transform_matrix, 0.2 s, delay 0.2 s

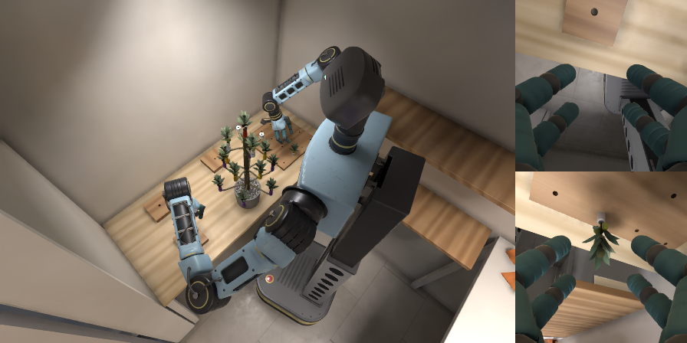R 344 -370 146, -41 -11 -91, 26 -96 0, 46, tips 19 -31 131, 19 31 131, -19 31 131, -19 -31 131. L 430 244 244, 0 0 -100, 0 -100 0, 39, tips 19 28 131, 19 -28 131, -19 -28 131, -19 28 131. Base. Camera 16 495 1201, 27 -49 -83, -87 -50 1
right matrix: 0.875 0.265 -0.406 0.344 0.241 -0.964 -0.109 -0.370 -0.420 -0.003 -0.907 0.146; gripper: 0.046; thumb: 0.019 -0.031 0.131; index: 0.019 0.031 0.131; middle: -0.019 0.031 0.131; ring: -0.019 -0.031 0.131
left matrix: 1.000 0.000 -0.002 0.430 0.000 -1.000 0.000 0.244 -0.002 0.000 -1.000 0.244; gripper: 0.039; thumb: 0.019 0.028 0.131; index: 0.019 -0.028 0.131; middle: -0.019 -0.028 0.131; ring: -0.019 0.028 0.131
base: 0.000 0.000 0.000

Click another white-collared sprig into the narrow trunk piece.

right matrix: 0.875 0.265 -0.406 0.333 0.242 -0.964 -0.109 -0.372 -0.420 -0.003 -0.907 0.140
left matrix: 1.000 0.000 -0.003 0.430 0.000 -1.000 0.000 0.244 -0.003 0.000 -1.000 0.244; index: 0.019 -0.028 0.132; middle: -0.019 -0.028 0.132
